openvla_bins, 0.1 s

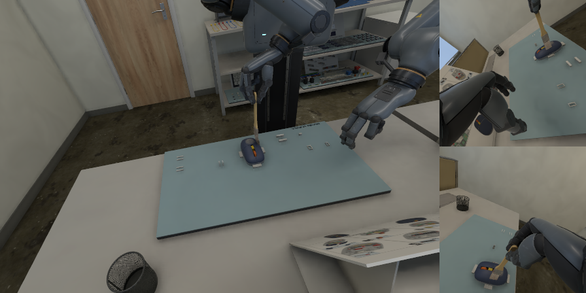R 100 -138 611, 0 90 43, -100 -1 2, 0, tips 17 37 123, 24 52 125, 6 54 124, -14 43 56. L 364 -29 550, 13 77 63, 89 -37 26, 70, tips 17 -4 124, 28 -90 125, 6 -90 124, -13 -40 67. Base. Camera 1259, -14 -76 -63

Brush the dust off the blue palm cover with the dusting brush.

115 130 128 128 128 128 0 128 128 128 128 128 128 128 128 128 128 128 128 128 128 128 128 128 128 186 128 128 128 128 128 128 128 128 128 128 128 128 128 128 128
